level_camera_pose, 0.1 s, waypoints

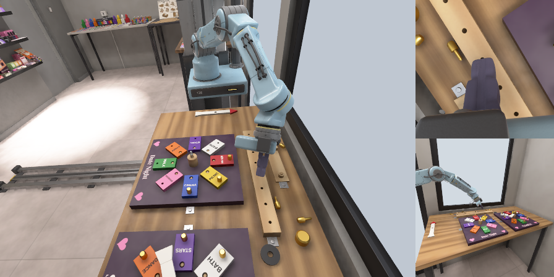R 101 408 352, -22 82 -53, -92 0 39, 0. Base. Camera 471, -6 62 78, 99 10 0
R525602338478582447408500539000 B500500500

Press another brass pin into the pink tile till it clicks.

R531603331493582443401500512000 B500501500
